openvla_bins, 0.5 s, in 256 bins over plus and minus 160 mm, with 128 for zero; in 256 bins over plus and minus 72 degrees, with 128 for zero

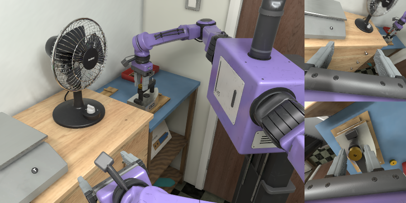R -52 -74 1338, -5 85 52, -69 -41 60, 42. L -101 149 619, -48 -14 86, 81 -44 38, 94. Base. Camera 775, 5 -85 -52

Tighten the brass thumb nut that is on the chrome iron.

128 128 128 128 132 131 0 128 128 128 128 128 128 255 128 128 128
